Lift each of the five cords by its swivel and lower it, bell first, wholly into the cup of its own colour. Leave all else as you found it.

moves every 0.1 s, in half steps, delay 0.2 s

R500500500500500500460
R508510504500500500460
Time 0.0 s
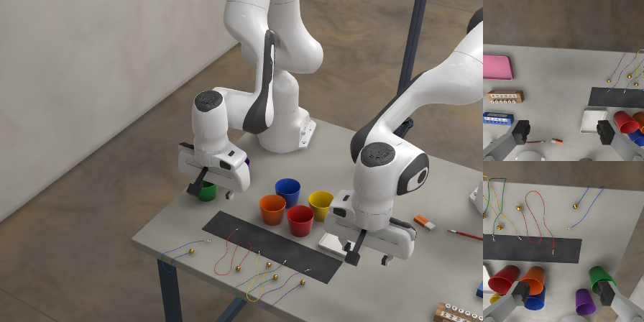C539 R475800597500600500413500549080e513681685 L564788523500600500413500549080e649689593

R521524511500500500460
R534550517500502500460
R540576519500502500461
R542596521
R538600519
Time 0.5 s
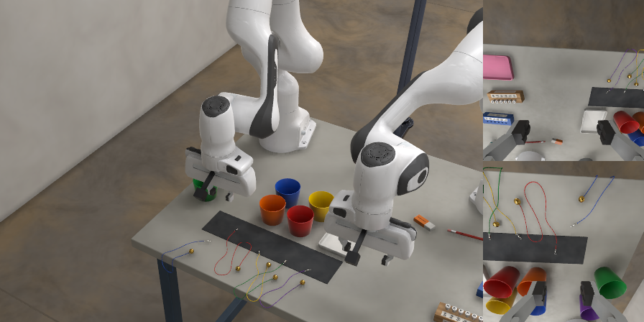C539 R481810600500600500414500550027e512682682 L564788523500600500413500549080e649689593

R531586517
R521566511498502501500
R512538506
R505516503
hold
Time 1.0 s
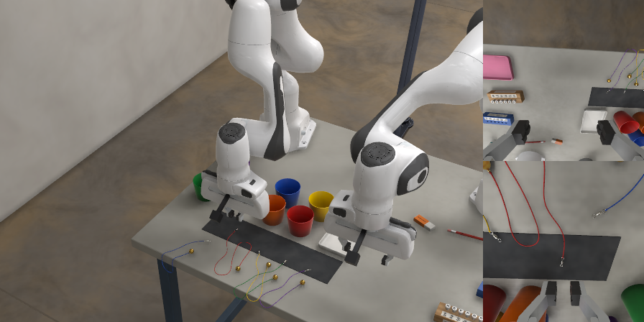C539 R489831604500600500414500551016e509689669 L564788523500600500413500549080e649689593

R500500500
hold
R500514500
R500538500
R501546502
R500538500
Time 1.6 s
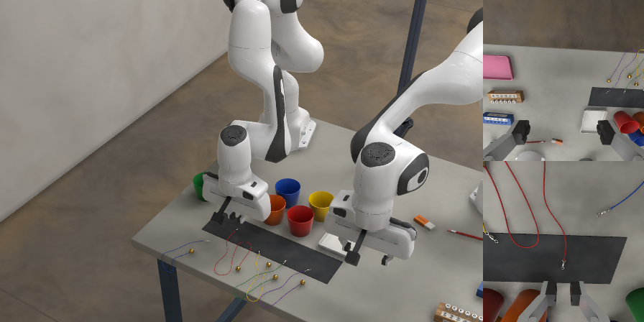C539 R489833604500600500414500551016e508692666 L564788523500600500413500549080e649689593

R499524498
R500514500
hold
hold
R500500500500500500484
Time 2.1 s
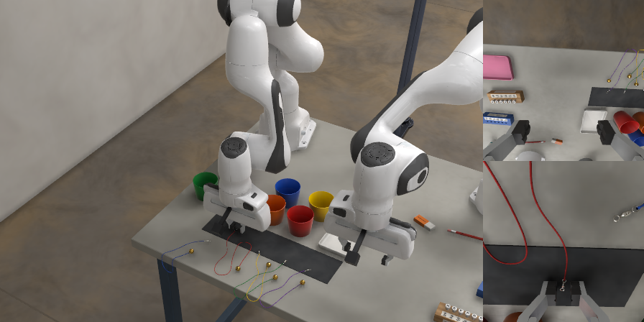C539 R489840603500600500414500551016e507695661 L564788523500600500413500549080e649689593

hold
hold
hold
hold
hold
R500480500
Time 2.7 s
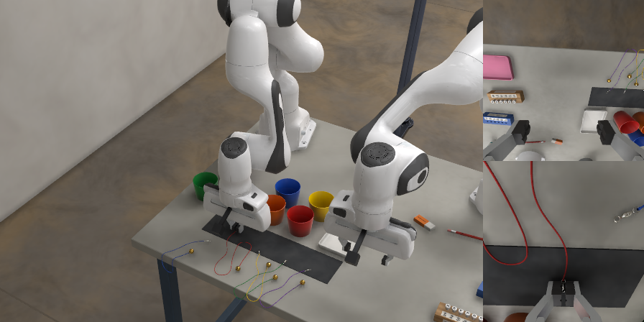C539 R489840603500600500414500551004e507695661 L564788523500600500413500549080e649689593

R500454497
R500422487
R501404482502502499500
R501394472
R501396466502502499500
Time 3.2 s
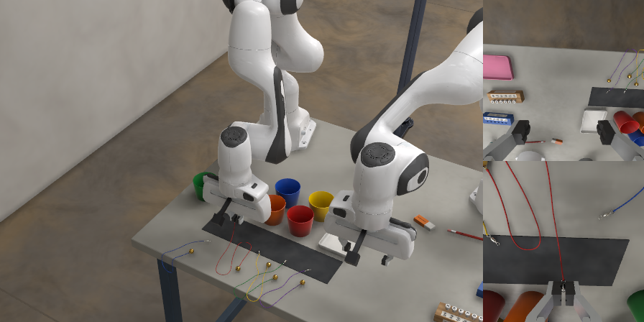C539 R489826601500600499414500552004e511687672 L564788523500600500413500549080e649689593

R502396458
R503398452
R503400449502502499500
R503402449
R505400451500502500500
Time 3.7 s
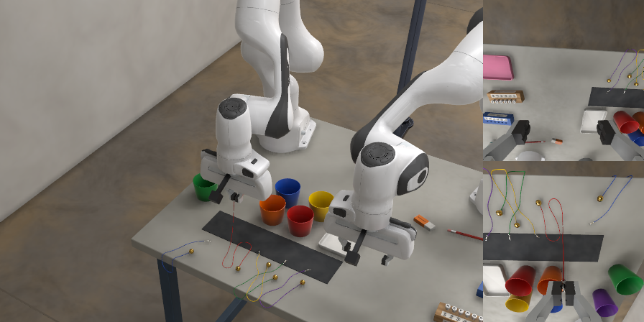C539 R489801591500600500415500553004e515682683 L564788523500600500413500549080e649689593

R503400452
R503400455500502500500
R502400458
R503396462500502500500
R501396466
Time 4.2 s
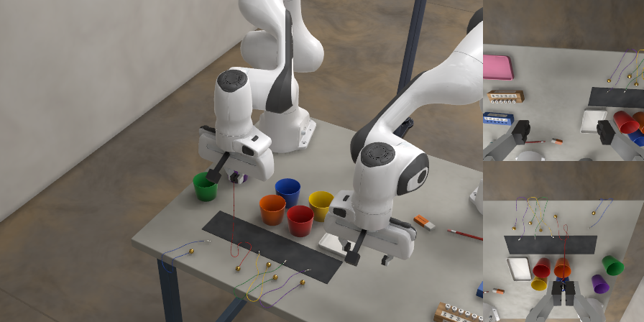C539 R490770577500600500416500554004e518680687 L564788523500600500413500549080e649689593

R501396469
R500396474502502499500
R501394479
R501392482500502500500
R500392487500502500500
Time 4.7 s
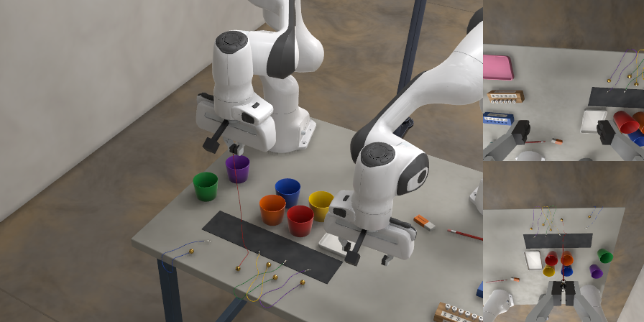C539 R491741570500600500417500556004e518680687 L564788523500600500413500549080e649689593

R501396492
R501410494502502499500
R499432496
R499464498
hold
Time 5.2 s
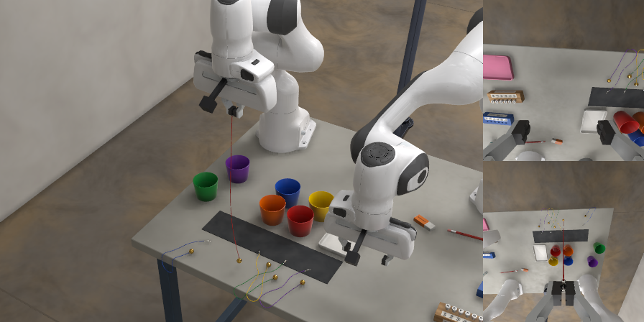C539 R491715568500600500418500557004e517681683 L564788523500600500413500549080e649689593

hold
hold
hold
hold
hold
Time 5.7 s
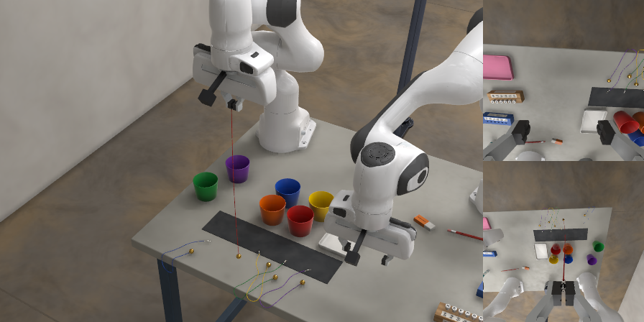C539 R491714568500600500418500557004e517682682 L564788523500600500413500549080e649689593

hold
hold
hold
hold
hold
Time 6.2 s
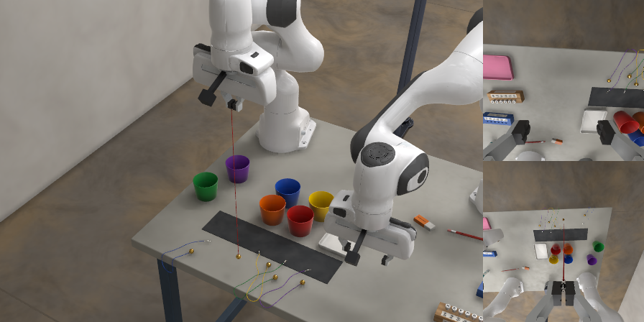C539 R491714568500600500418500557004e517682682 L564788523500600500413500549080e649689593

hold
hold
hold
hold
hold
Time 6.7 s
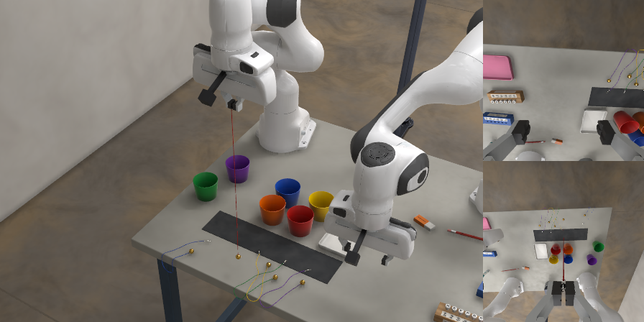C539 R491714568500600500418500557004e517682682 L564788523500600500413500549080e649689593

hold
hold
hold
hold
R508476507
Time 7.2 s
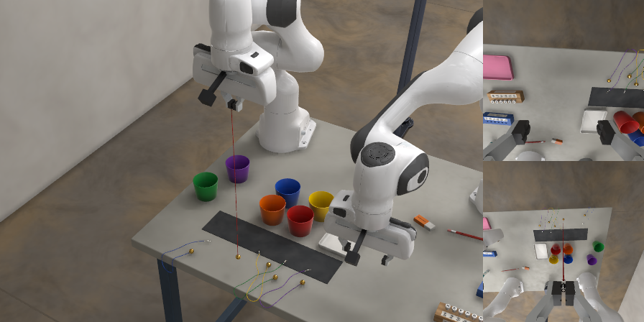C539 R491714568500600500418500557004e517682682 L564788523500600500413500549080e649689593

R515450513
R523436520498502501500
R528440523
R533444525502502499500
R535450528502504499500
